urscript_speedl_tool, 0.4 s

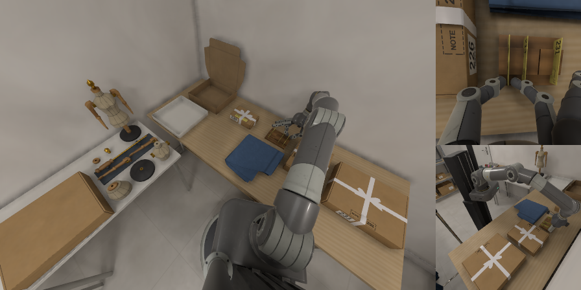R 497 795 612, -23 96 -15, -75 -8 66, 9, tips 0 -17 176, 30 124 157, 0 15 178, -30 125 157. Base. Camera 837, 0 83 55, 100 0 0

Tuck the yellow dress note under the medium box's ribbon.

speedl(in_tool([0.000, 0.000, 0.000, 0.00, 0.00, 0.00]), a=5)
rq_move(255)
set_thumb([0.000, 0.012, 0.000])
set_index([0.000, 0.000, 0.000])
set_middle([0.000, -0.010, 0.001])
set_ring([0.000, 0.000, 0.000])
set_base([0.000, 0.000, 0.000])
